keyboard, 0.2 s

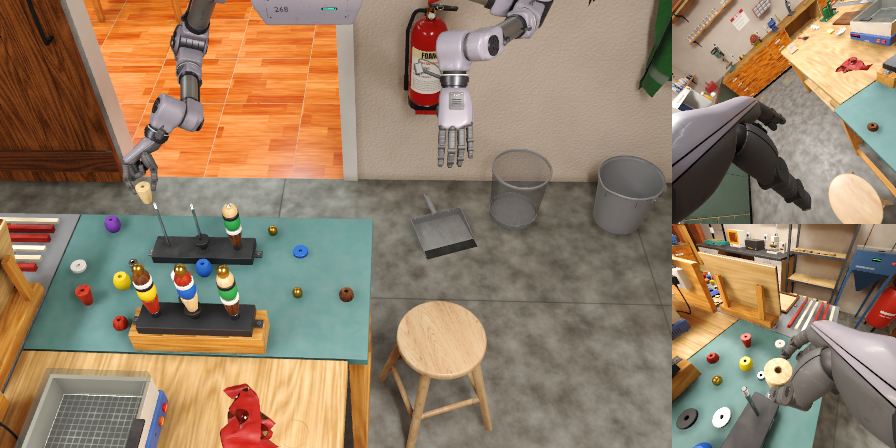R -579 1258 1318, 10 87 -49, -100 7 -7, 19, tips 14 23 124, 23 70 125, 5 45 63, -12 43 55, -28 40 51. L 205 1048 1208, 0 100 0, 6 0 100, 96, tips 15 12 123, 26 -105 124, 5 -106 125, -16 -106 122, -40 -102 103. Base. Camera 1482, -3 73 68, 100 5 0

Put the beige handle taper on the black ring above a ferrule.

R> d43 r14 s4 q5 x15
